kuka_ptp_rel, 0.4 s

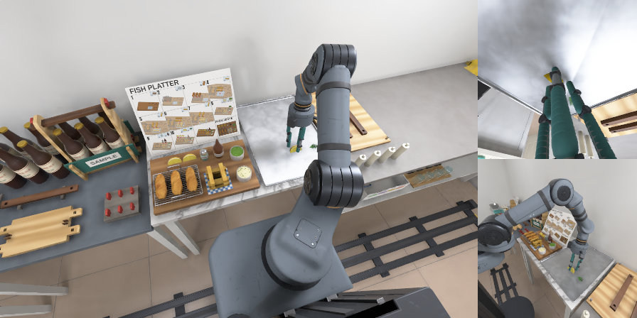R joints 49 -29 56 90 -19 52 -119, 500 -256 24, -20 0 -98, 98 1 -20, 42. Torso joints 860. Base. Camera 8 150 801, 53 -15 -84, -27 -96 0

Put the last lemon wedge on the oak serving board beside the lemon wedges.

PTP_REL {A1 -0.01, A2 0.03, A3 0.04, A4 -0.05, A5 -0.01, A6 0.02, A7 -0.02}
GRIP(20.0)
